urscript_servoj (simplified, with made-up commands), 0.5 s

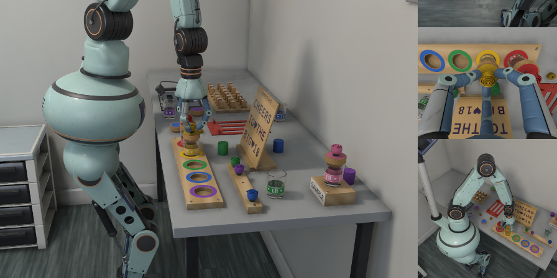R joints 50 26 132 18 17 -127, 211 -278 108, 0 0 -100, 50 86 0, 27, tips 0 -21 145, 21 12 146, -18 8 145. Torso joints 290. Base. Camera 41 -1601 594, 15 92 -37, 99 -16 1
servoj([0.8767, 0.4582, 2.3105, 0.3169, 0.3044, -2.2191])
rq_move(206)
set_thumb([0.000, -0.021, 0.145])
set_index([0.021, 0.012, 0.146])
set_middle([-0.018, 0.008, 0.145])
set_torso([0.290])
set_base([0.000, 0.000, 0.0000])

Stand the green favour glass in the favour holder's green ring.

servoj([0.8911, 0.3816, 2.2495, 0.2245, 0.4390, -2.1343])
rq_move(137)
set_thumb([0.000, -0.041, 0.146])
set_index([0.036, 0.021, 0.146])
set_middle([-0.036, 0.020, 0.146])
set_base([0.000, 0.000, 0.0001])
